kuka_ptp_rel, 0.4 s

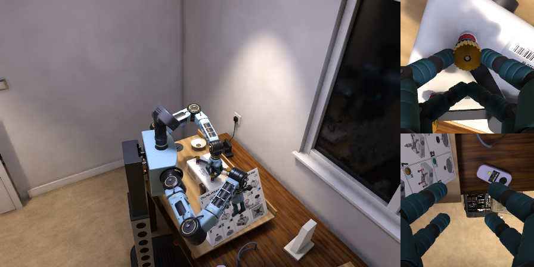R joints 111 90 -83 123 106 -113 114, 335 -370 404, 0 0 -100, 21 -98 0, 38, tips 19 -27 131, 19 28 131, -19 27 131, -19 -27 131. L joints 96 31 -102 115 -90 79 -145, 382 59 230, 0 -1 -100, -67 74 0, 20, tips 19 18 130, 19 -18 131, -19 -5 126, -19 5 126. Torso joints 759. Base. Camera -115 -1277 1607, 23 77 -60, 96 -27 3

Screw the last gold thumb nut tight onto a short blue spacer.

R: GRIP(38.9)
L: PTP_REL {A1 0.04, A2 -0.64, A3 0.15, A4 -0.40, A5 -0.22, A6 0.32, A7 -6.18}
L: GRIP(5.5)
